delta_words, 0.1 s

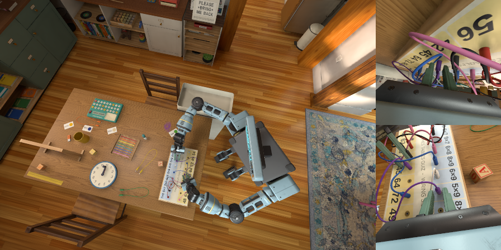R -46 1344 187, -10 72 -68, -99 -1 13, 22. L 26 1345 50, -27 72 64, -92 0 -39, 22. Base. Camera 1417, 3 94 34, 100 -4 0

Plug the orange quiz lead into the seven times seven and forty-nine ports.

R right 5 up 28 away 27 cw 1 L right 8 up 23 near 19 B500500500
